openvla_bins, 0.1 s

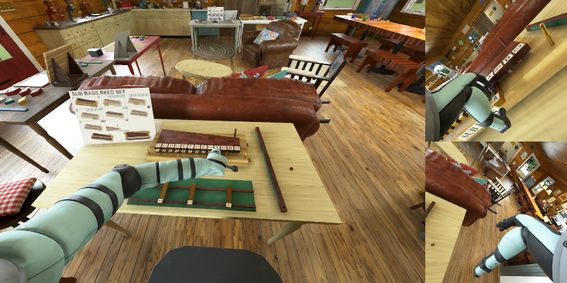R 476 -137 322, 0 69 73, 53 -62 58, 81, tips 13 -10 103, 18 89 104, 3 90 105. L 18 93 732, -1 53 85, 5 85 -53, 26, tips 13 -12 91, 13 -65 92, 6 -36 61. Base. Camera 1450, 0 -69 -73

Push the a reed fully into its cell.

128 128 128 128 128 128 255 128 128 128 128 128 128 128 128 128 128 127 128 133 129 129 80 128 128 128 128 128 128 128 128 128 128 128 128
